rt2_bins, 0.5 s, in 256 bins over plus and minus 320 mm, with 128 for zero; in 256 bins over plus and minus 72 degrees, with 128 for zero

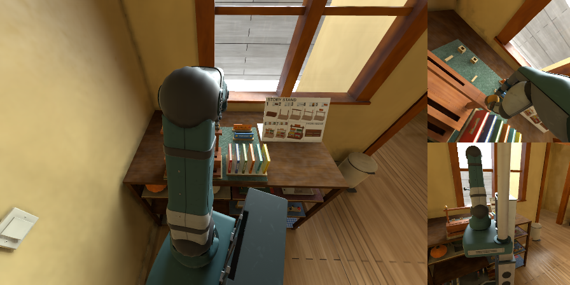R 162 -493 308, -8 12 -99, 26 -96 -14, 8, tips 17 31 124, 15 61 125, 7 45 62. Base. Head -70 47. Camera -33 98 843, 23 -64 -73, -94 -34 0

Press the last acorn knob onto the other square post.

0 128 128 123 128 128 128 255 127 128 128 128 128 128 128 128 128 128 128 128 128 128
